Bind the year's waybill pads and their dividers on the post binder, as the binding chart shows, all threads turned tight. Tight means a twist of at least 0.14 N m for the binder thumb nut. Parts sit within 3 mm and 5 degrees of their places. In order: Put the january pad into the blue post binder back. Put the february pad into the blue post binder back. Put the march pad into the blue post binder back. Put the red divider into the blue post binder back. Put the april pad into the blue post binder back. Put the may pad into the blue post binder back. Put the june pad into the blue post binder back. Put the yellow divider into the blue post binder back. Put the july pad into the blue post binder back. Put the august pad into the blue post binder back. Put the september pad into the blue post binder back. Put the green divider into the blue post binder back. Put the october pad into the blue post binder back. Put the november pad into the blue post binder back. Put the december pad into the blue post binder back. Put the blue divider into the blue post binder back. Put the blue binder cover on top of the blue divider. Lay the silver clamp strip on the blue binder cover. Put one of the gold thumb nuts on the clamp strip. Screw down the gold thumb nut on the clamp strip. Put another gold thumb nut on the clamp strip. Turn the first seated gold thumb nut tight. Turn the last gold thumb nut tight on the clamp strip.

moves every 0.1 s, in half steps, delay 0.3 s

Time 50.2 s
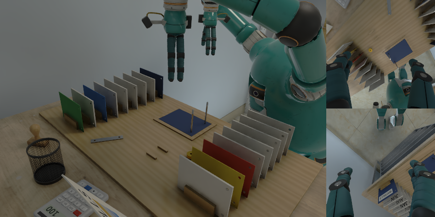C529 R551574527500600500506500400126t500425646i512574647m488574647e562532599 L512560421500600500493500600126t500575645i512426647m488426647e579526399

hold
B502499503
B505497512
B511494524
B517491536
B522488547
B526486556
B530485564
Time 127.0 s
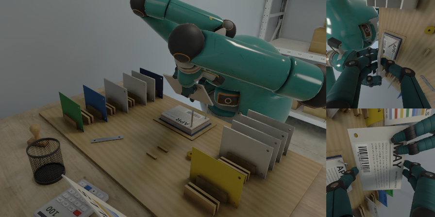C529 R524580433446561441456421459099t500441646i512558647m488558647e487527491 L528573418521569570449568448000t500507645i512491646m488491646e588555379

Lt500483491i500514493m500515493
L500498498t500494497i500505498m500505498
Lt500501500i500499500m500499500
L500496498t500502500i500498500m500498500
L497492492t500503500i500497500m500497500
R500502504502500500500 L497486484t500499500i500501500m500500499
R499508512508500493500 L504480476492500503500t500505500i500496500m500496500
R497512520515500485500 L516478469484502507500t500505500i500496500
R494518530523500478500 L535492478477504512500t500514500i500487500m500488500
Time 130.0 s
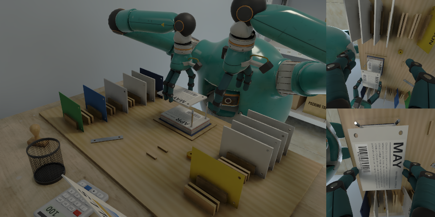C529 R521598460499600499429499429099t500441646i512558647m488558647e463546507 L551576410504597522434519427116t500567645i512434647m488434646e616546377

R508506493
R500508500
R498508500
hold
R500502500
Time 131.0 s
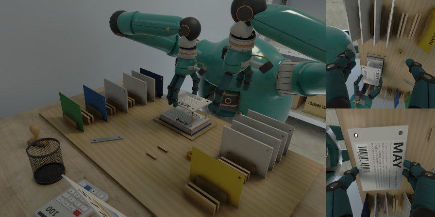C529 R524601456499600499429499429099t500441646i512558647m488558647e465547501 L551576410504597522434519427116t500567645i512434647m488434646e616546377

R500502502
hold
R498500500
hold
hold
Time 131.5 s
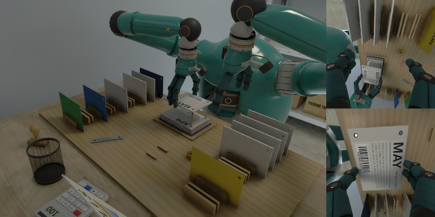C529 R525601456499600499429499429099t500441646i512557647m488558647e465547501 L551576410504597522434519427116t500567645i512434647m488434646e616546377

hold
R500514498
R500530498
R500542500
R502546500
R500546500
R500538500t500516501i500487501m500487501e498512496
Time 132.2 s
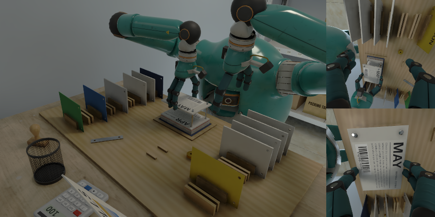C529 R524606456499600499429499429099t500441646i512557647m488557647e464550500 L551576410504597522434519427116t500567645i512434647m488434646e616546377

R500528500t500505501i500496501m500496501
R500516500t500499500i500501500m500501500
R500508500t500498500i500502500m500502500
Rt500497500i500503500m500503500
Rt500496500i500504500m500504500
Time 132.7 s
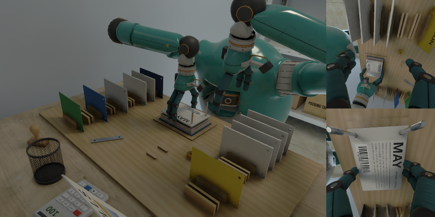C529 R524616456499600499429499429101t500440646i512558647m488558647e464554499 L551576410504597522434519427116t500567645i512434647m488434646e616547377

Rt500494500i500506500m500506500
Rt500496500
Rm500503499
R500496500i500501499
R500484500
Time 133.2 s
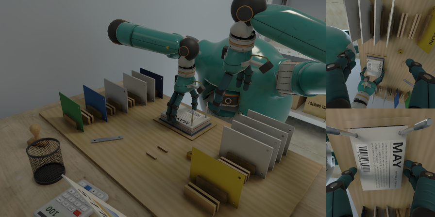C529 R525616456499600499429499429113t500434646i512564647m488564647e464554499 L551576410504597522434519427116t500567645i512434647m488434646e616547377

R500468500t500502500i500501500
R500438500t500506501i500498501m500497501
R496414506498500498500t500504499i500495500m500496500
R483406521496500496500t500503499i500496500m500495500
R467412540493500492500t500506499i500493499m500492499
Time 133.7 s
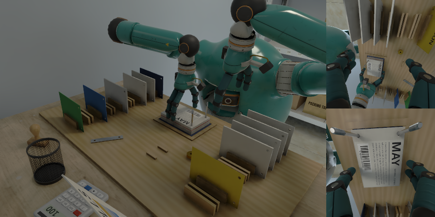C529 R524611456499600499429499429115t500434646i512566647m488566647e464550500 L551576410504597522434519427116t500567645i512434647m488434646e616547377

R450438562489500487500t500509500i500489500m500489500
R437468578485500483500t500509500i500489500m500488500
R430490585485498483500t500507500i500488500m500488500e474532678
R428502587485498483500t500506500i500489500m500488500e501534692
R428506587485500481500t500506500i500488500m500488500e532534700 L502500500
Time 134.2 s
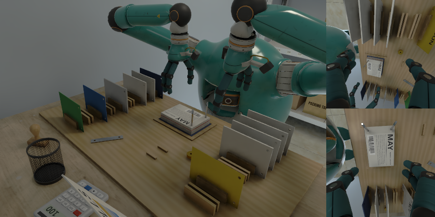C529 R516590466507599491429499430094t500444646i512555647m488554647e458548527 L551576410503597522434519427116t500567645i512434647m488434646e616547377

R428504587485500481500t500507500i500488500m500488500e565522694
R430504587483500481500t500508500i500488500m500488500e594512676
R430504587483500481500t500508500i500488500m500488500
R428504589483500483500t500509500i500488500m500488500
R428504585483498483500t500511500i500488500m500488500
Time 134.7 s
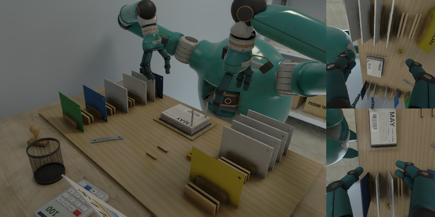C529 R497590490525594475429500429067t500453646i512538647m488537647e471555580 L551576410503597522434519427116t500567645i512434647m488434646e616547377

R433504579485498485500t500512500i500487500m500488500
R444504568489498487500t500512500i500494500m500495500e542510531
R469502538493500492500t500512500i500494500m500495500e517510515
R491502511t500512500
Rt500503499i500495499m500495499
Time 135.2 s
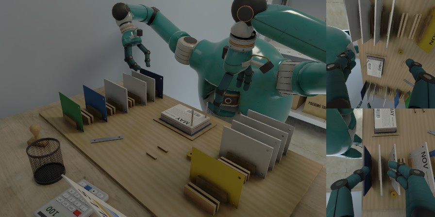C529 R479591513539583461429500429035t500468646i512521647m488520647e493556600 L551576410504597522434519427116t500567645i512434647m488434646e616547377

Rt500508497i500491497m500491497
Rt500503499i500498499m500498499
Rt500509497i500495498m500495498
Rt500500502i500504502m500505502
Rt500500501i500501500m500501500
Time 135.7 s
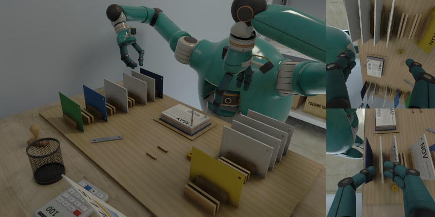C529 R476591516541581459429500429014t500481644i512513645m488512645e494556601 L551576410504597522434519427116t500567645i512434647m488434646e616546377

Rt500497502i500504501m500505501
Rm500503501
R500504500 L498500502498500502500
R498522498 L491500511494500504500
R496542496 L483498521487500509500
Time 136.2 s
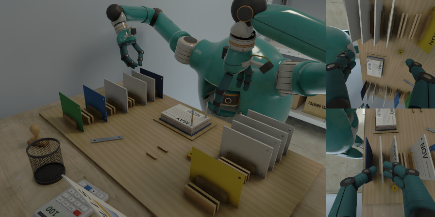C529 R476591516541582459429500429014t500483645i512514646m488515646e494556601 L551576410504597522434519427116t500567645i512434647m488434646e616546377

R496548498 L474498534479500515500
R498544500t500504500i500496501m500495500 L467498540475500520500
R500530500 L465498542473500520500
R500516500t500504500i500496500m500495500 L465498542473500520500
R500506500t500504500i500494500m500494500 L465498544473500522500e467466522
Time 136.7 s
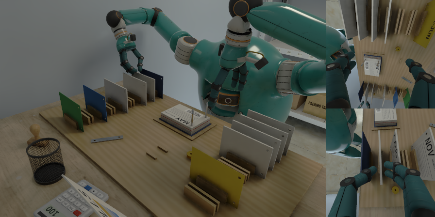C529 R476600516541582459430500429016t500483645i512516646m488517647e494556601 L547576415495599510433504426116t500567645i512434647m488434646e612543378

Rt500504500i500494500m500495500 L465498544473500522500
Rt500504500m500494500 L465498544473500520500
Rt500502500i500495499m500494499 L465500544473500520500
Rt500509495i500493496m500492496 L465500542473500522500
Rt500518490i500486493m500486493 L465498542473500522500
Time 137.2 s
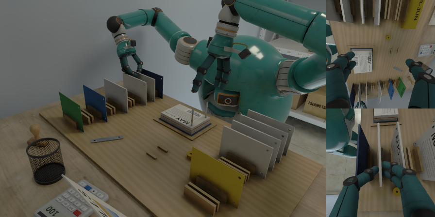C529 R476603516541582459429500429003t500489645i512509647m488509647e494556601 L537575427476596484435472429116t500567645i512434647m488434646e601534385

Rt500524486i500482490m500482490 L465498542473500520500
R500494500 L465500544473500520500
R504468496 L465502544473500520500e446464562
R511438489 L467500540475500520500
R524420476 L478500528481500513500
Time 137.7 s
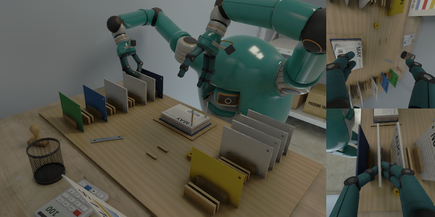C529 R476603515541582459429500429000t500490644i512507646m488507646e494556601 L527575438458582461444443440116t500567645i512434647m488434646e586525397

R538412463 L487502515490500507500
R543410453 L494500504496500504500
R540416445504500496500
R527440428511500487500
R510470407519500479500 L500500500
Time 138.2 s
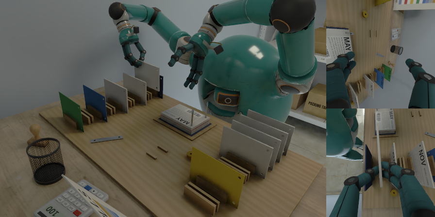C529 R482584509541582460429500429000t500491644i512507646m488507646e488555597 L520575446449569448452427451116t500567645i512434647m488434646e578521408

R495494396524500474500
R489508397526500474500e413514364
R489512397526500472500e432516362
R493510396526500472500e451514363
R503510398526500474500
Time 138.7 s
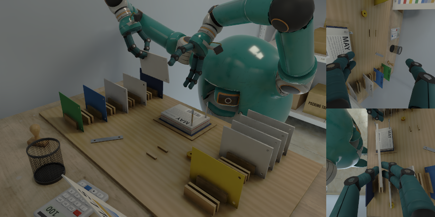C529 R486573486554580473431523431000t500491644i512507646m488507646e462556567 L520575445449568448452427451116t500567645i512434647m488434646e578520408

R519506398526500474500
R541500403524500476500
R558494412521500479500
R565490431515500483500e511496419
R559490452511502489500e510494447
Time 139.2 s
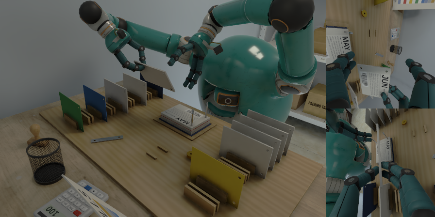C529 R488576459573568493442556441000t500491644i512507646m488507646e454560530 L520575445449568448452427451116t500567645i512434647m488434646e578521408

R534492476
R510498493500500498500
R500504500
hold
R500498500
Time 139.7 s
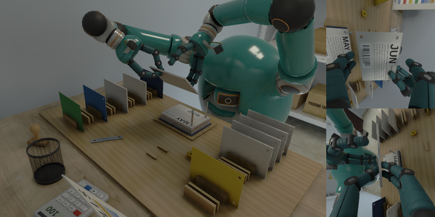C529 R501573445580560500448568448000t500491644i512507646m488507646e456560516 L520575445448568448452427451116t500567645i512434647m488434646e578520408

hold
hold
L498502500
L494506500506496494500
L490514499509492489500
L485520493506494494500
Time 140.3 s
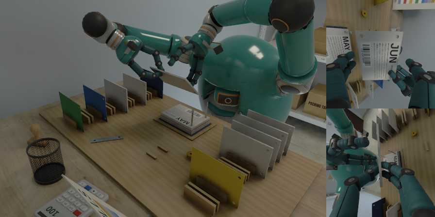C529 R501573445580560500449568448000t500491644i512507646m488507646e456560516 L520575445448568448452427451116t500567645i512434647m488434646e578520408

L485522487t500495500i500504500m500505500
L491514489t500487500i500512500m500513500
Li500512500
Lt500500501i500501500m500501500
L500500500t500494502i500503502m500504502
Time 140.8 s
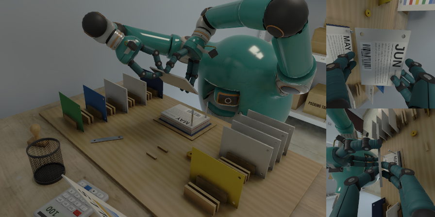C529 R501573445580560500449568448000t500491644i512507646m488507646e456560516 L517579444454573449451431447106t500562646i512438647m488439646e575524406

Lt500484502i500510502m500511502
Lt500480501i500515502m500515502
hold
Lt500479500i500517501m500518501
hold
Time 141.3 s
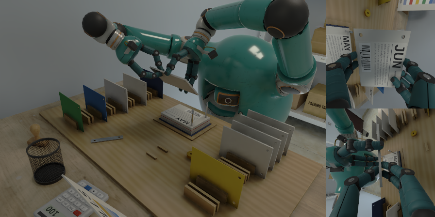C529 R501573445580560500449568448000t500491644i512507646m488507646e456560516 L517579443454572449451431447099t500558646i512442647m488442647e575524406

hold
Rt500517491i500486493m500486493
R498498500t500506497i500495498m500495498
Rt500499500i500501500m500501500
R496496500t500498500i500502500m500502500
R490492501t500497500i500503500m500503500
R482488503t500501500i500499500m500499500 L502502502502500498500
R469484512498500506500t500496500i500505500m500505500 L505508508509500491500
R458482525497498516500t500496500i500505500m500506500 L505516514517500485500
R465492544496496526500t500486501i500514500m500515500 L507524518523502478500
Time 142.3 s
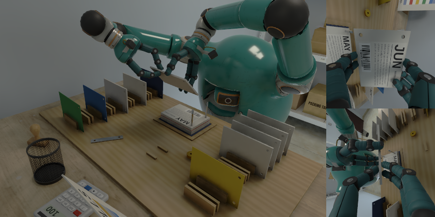C529 R499572445580560500449568448005t500488645i512510647m488510647e456560516 L517580444454573449451432446099t500559646i512442647m488442647e575524406

R476506560494494534500t500495501i500505500m500506500 L509528521526502476500
R483516567492492537500t500489501i500510500m500510500 L512530523528502474500
R485516567493492539500t500496500i500504500m500504500e502476566 L512530523528502474500
R482516565493494539500t500488500i500512500m500511500 L510532523528502474500
R482516563492494537500t500496500i500504500m500503500 L510532523528502474500
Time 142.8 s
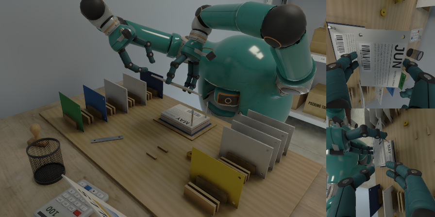C529 R490572458563578499436551442025t500478646i512520647m488520647e455555527 L520587449470590467438456435099t500559646i512442647m488442647e572530402

R486514555494494530500t500490500i500510500m500510500 L509530521528502474500e487534485
R489510541498496524500t500485500i500516500m500515500 L509530521528502474500e489534485
R494506522499498514500t500477500i500523500m500523500 L509526517523502478500
R498502506500498504500t500475500i500527500m500527500 L507520512517502485500
Rt500475499i500524499m500524499 L503510508
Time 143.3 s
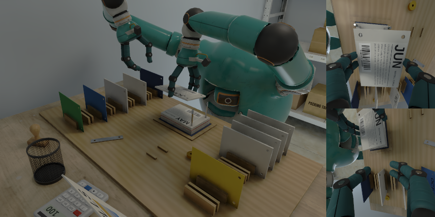C529 R485576473536593497427526437052t500464646i512533647m488533647e457551543 L523595456494600493430491429099t500559646i512442647m488442647e569539397

Rt500485499i500517499m500517499 L500502502504500498500
Rt500491499
Ri500504500
R500500500t500498500m500502500 L500500500
Rt500500501
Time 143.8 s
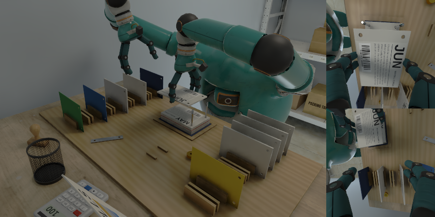C529 R485576474534594497427525436113t500434645i512564647m488564647e457551544 L524598458501600502430502429099t500559646i512442647m488442647e567543396

Rt500501500
Rt500501500
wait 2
L515504485498502500500
L528508474
L523510478
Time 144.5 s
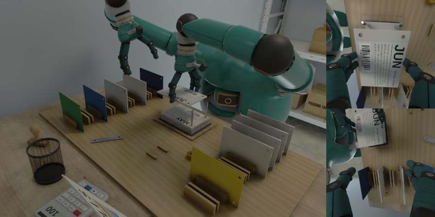C529 R485576474534594497427525436116t500433646i512566647m488566647e457551544 L524598458501600502430502429099t500559646i512442647m488442647e567543396

L507508491
L500508500
L498508502
hold
L500502500
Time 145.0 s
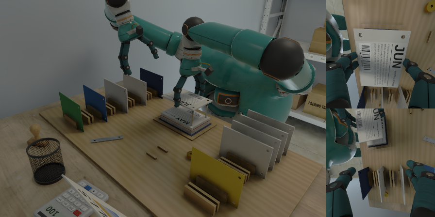C529 R485576474534594497427525436116t500433646i512566647m488566647e457551544 L528600454501600501429501430099t500559646i512442647m488442647e571545392

L500502500
L500502498
L500502498
L502502500
hold
